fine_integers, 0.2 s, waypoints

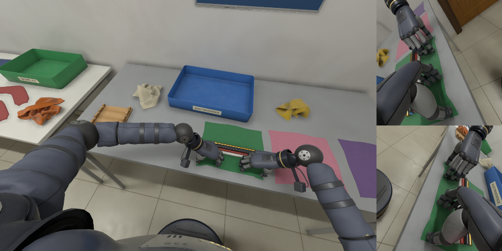R 409 -213 15, 0 3 -100, 16 99 3, 65, tips 15 6 124, 21 87 126, 4 87 125, -12 85 122, -27 87 110. L 418 -25 15, 0 -3 -100, -7 100 -3, 65, tips 15 -6 124, 21 -86 126, 4 -87 125, -12 -85 122, -27 -84 111. Base. Head 10 52. Camera 123 13 649, 61 11 -79, 17 -98 0
40913,-21335,1550,-2534,-31253,-480,6524,1474,643,12426,2137,8683,12566,359,8651,12548,-1240,8484,12193,-2747,8698,10957,41769,-2494,1512,-1102,31390,-442,6526,1504,-629,12404,2111,-8641,12560,404,-8670,12546,-1249,-8506,12156,-2687,-8434,11052,0,0,0,1753,9092

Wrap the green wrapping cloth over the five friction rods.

40983,-21118,1238,-2527,-31231,-540,5717,1474,1343,12426,2136,8482,12566,358,8387,12547,-1240,8184,12193,-2747,8398,10957,41809,-2705,1201,-1071,31432,-563,3946,1604,-2829,12204,2111,-7641,12460,404,-8070,12445,-1252,-8155,12155,-2754,-8419,10922,1,1,-2,1768,9088
